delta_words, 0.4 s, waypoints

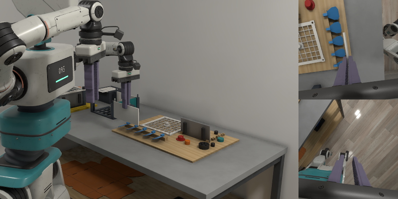R -169 331 1178, 0 100 0, -23 0 -97, 26. L -97 523 1734, 1 100 -1, -70 0 -72, 4. Base. Camera 1521, 0 27 96, 100 -2 0

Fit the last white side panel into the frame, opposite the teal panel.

R right 0 tipaway 0 L left 15 up 56 away 46 tipnear 1 ccw 10 tipright 1 close 4 B500500500
